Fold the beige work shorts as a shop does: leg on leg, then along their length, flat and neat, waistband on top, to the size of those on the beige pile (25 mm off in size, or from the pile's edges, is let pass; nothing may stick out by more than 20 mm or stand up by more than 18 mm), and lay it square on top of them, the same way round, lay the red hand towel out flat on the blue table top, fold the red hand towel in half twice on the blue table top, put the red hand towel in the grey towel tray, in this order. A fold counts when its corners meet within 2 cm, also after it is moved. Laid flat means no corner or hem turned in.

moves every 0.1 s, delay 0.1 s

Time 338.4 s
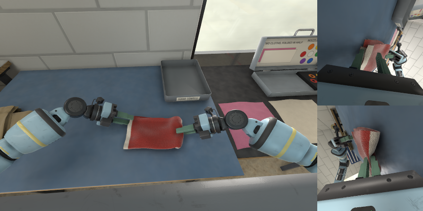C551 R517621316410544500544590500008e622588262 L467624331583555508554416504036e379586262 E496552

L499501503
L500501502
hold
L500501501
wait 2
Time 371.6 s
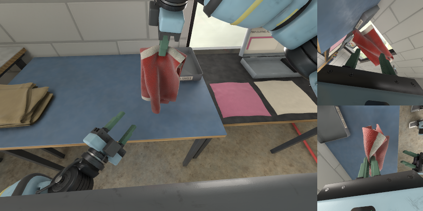C551 R501549345487597523504523403007e574527310 L472590313550502586452418531054e376598233 E496552

R500496500 L486494513493512488500
R500495500 L486494513493512488497
L487496513492512489500
L489497513492512490500
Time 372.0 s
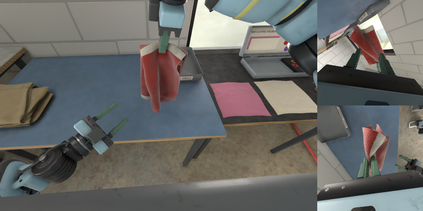C551 R501547345487597523504523403007e574525309 L466588318565501576445431548051e368588232 E496552

L491497514492512491500
L493497514491512491500
L495497514490512491500
L498499513491512492497
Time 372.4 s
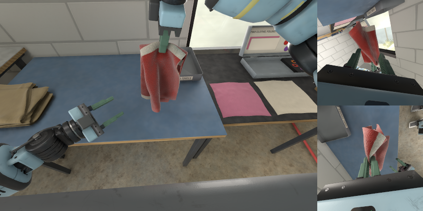C551 R501547345487597523504523403007e574525309 L462587325579500561447449568051e365581237 E496552

L499500514491512494500
L500502514491511494500
L500503514491511495500
L500505514490511495500
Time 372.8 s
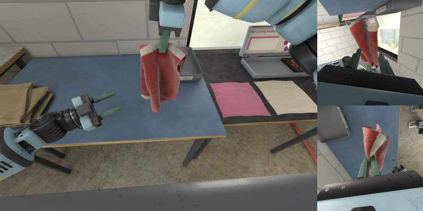C551 R501547345487597523504523403007e574525309 L462587330587500549455461580048e365578243 E496552

L500505514490511496500
L501508514491511496500
L502508514491510497497
L501509513491510497500
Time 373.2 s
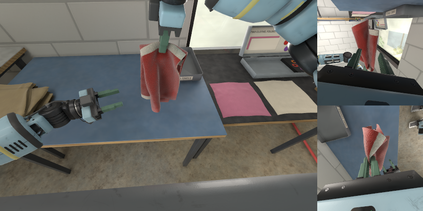C551 R501547345487597523504523403007e574525309 L462590337595500532468478592045e369577255 E496552

L501509513492510498500
L502509512492509498500
L502509512492509499500
L502509512493509499500
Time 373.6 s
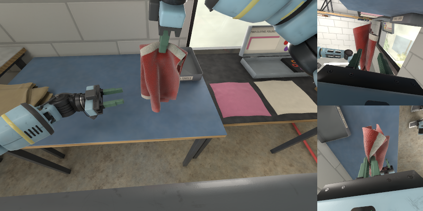C551 R501547345487597523504523403007e574525309 L463594342598500519482491598045e375577265 E496552

L503509512493508499500
L503509510494507499500
L502505506496504499500
hold
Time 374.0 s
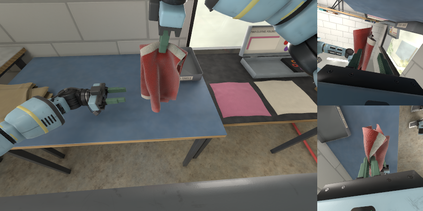C551 R501547345487597523504523403007e574525309 L464598346600500509491499600045e381578271 E496552

hold
hold
hold
hold
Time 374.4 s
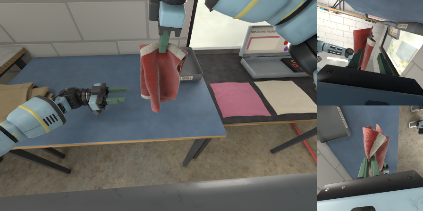C551 R501547345487597523504523403007e574525309 L464598346600500509491500600045e382578272 E496552

hold
hold
hold
hold
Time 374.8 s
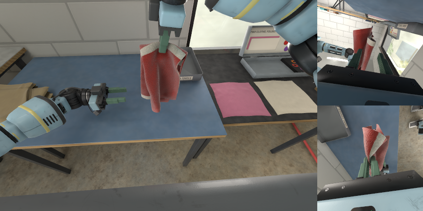C551 R501547345487597523504523403007e574525309 L464598346600500509491500600045e382578272 E496552

hold
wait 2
L503500502500503501503
L507501503500505501500
L510501505500505500500
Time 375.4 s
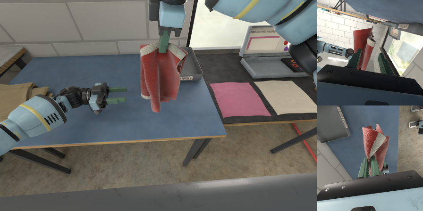C551 R501547345487597523504523403007e574525309 L465598347600500505495500600048e384578275 E496552

L511502505500505500500
L512500504500506500500
L513500504500506500500
L514501503500505500500
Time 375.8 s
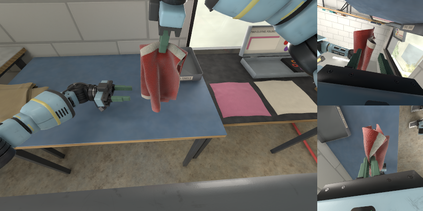C551 R501547345487597523504523403007e574525309 L470598349600500497503500600048e391578280 E496552

L515501502500504500500
L515501501500503500500
L515501501500502500500
L515500500500502500500
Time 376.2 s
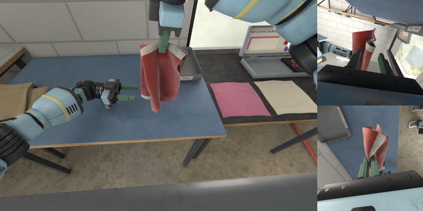C551 R501547345487597523504523403007e574525309 L476599349600500492508500600048e396578283 E496552

L514500500
L513501499500501500500
L512501499500501500500
L511501499
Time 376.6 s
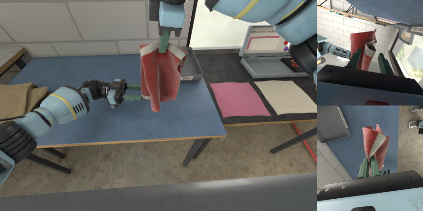C551 R501547345487597523504523403007e574525309 L482599349599500490510500599048e400579286 E496552

L510500499
hold
hold
hold
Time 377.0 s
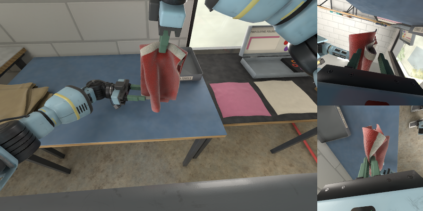C551 R501547345487597523504523403007e574525309 L485599349599500490510500599048e401579286 E496552

L500500500
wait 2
L502500499
L503500499500501500496
L504500500
L503500500
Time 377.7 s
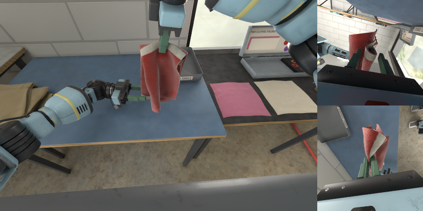C551 R501547345487597523504523403007e574525309 L486599349599500489511500599044e402579286 E496552

L502500500
hold
L500500500500499500492
hold
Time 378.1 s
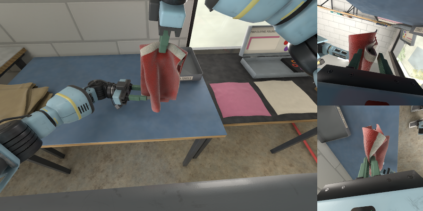C551 R501547345487597523504523403007e574525309 L486599349599500489511500599044e402579287 E496552

L500500500500500500500
L500500500500500500491
hold
hold
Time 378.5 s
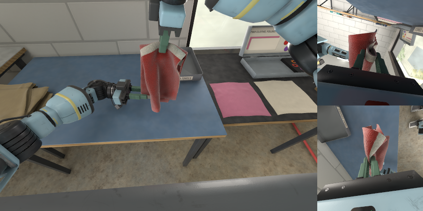C551 R501547345487597523504523403007e574525309 L486599349599500490510500599027e402579286 E496552

hold
hold
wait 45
L500500500500500500490
hold
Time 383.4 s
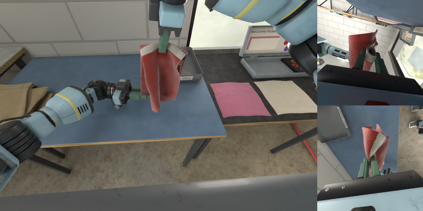C551 R501547345487597523504523403007e574525309 L486599349599500490510500599027e402579286 E496552

hold
hold
L500500500500500500491
hold
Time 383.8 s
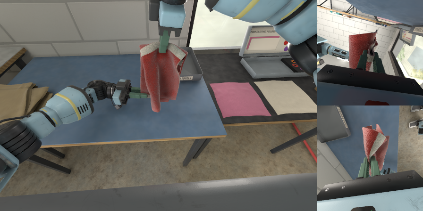C551 R501547345487597523504523403007e574525309 L486599349599500490510500599013e402579286 E496552

L500500500500500500494
L500500500500500500494
hold
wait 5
R500501498 L500497504504500500500
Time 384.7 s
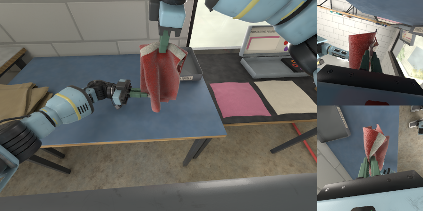C551 R501547345487597523504523403007e574525309 L486599349599500490510500599008e402579286 E496552

R500501496 L499494508509500499500
R501502495 L499491510511500499500
R501502495500500501500 L499491510511499499500
R500502495 L499491510512498499500
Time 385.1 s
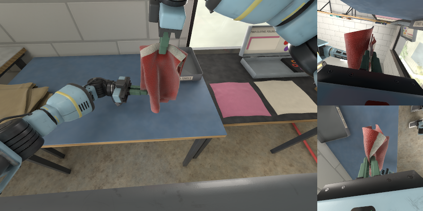C551 R501547343487597523504523403007e575525309 L486597351599500490510490599008e404578288 E496552

R500502495 L499491510512498499500
R500502495 L499490511512499499500
R500502495 L499490511513499499500
R501502495501501501500 L499489511514498499500
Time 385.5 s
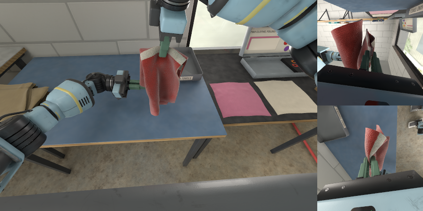C551 R501548341487596523504524403007e576526309 L486593356600500492508472596008e406577289 E496552

R501502495 L499488510514498499500
R500502495 L499488510514498499500
R500502495 L499487510514499499500
R500502496 L499486509515499499500
